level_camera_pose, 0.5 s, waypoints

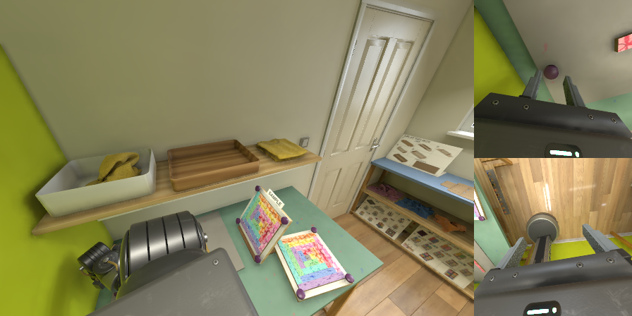R 492 394 -136, 0 100 0, 49 0 -87, 110. L -507 789 337, 1 100 0, 99 -1 -15, 43. Base. Head 61 28. Camera 848, 0 47 88, 100 0 0
R623598216500600500549500413110 L373697334501600500599499485043 B500500500 E500500

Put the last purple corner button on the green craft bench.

R623599216500600500549500413110 L372699333500600500599500484043 E499500
